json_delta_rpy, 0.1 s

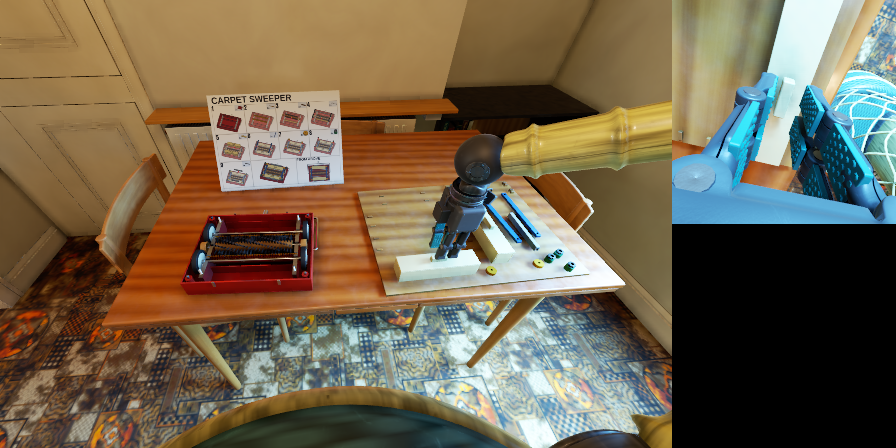R 518 -325 876, 1 0 -100, -100 3 -1, 24. Base. Head -8 44. Camera 131 -13 1371, 71 -11 -70, -15 -99 0

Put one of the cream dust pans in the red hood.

{"arm": {"position": {"x": 0.7, "y": -0.5, "z": -7.2}}}
